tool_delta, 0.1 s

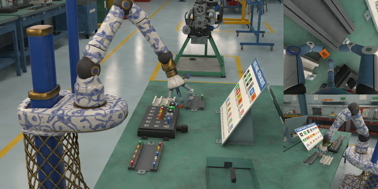R 205 681 1890, 37 91 -18, 2 -20 -98, 47, tips 0 -32 132, 27 16 132, -27 15 133. Base. Camera 705, 0 32 95, 100 1 0

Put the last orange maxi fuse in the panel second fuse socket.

R495498511500500500499t500501500i500500500m500500500 B500500500
